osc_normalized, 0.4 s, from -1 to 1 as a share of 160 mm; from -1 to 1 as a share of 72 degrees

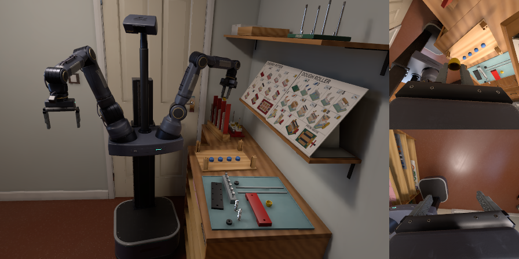R 363 -400 349, 0 0 -100, 0 -100 0, 110. L 1 544 379, 19 -28 -94, 82 57 0, 29. Base. Camera 1501 -155 772, -88 29 -37, 29 96 7

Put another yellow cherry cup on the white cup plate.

[-0.009, 0.006, 0.005, 0.000, 0.000, 0.000, -1.00, -0.007, 0.007, -0.003, 0.000, 0.000, 0.000, 0.62, -0.661, 0.118, -0.003]
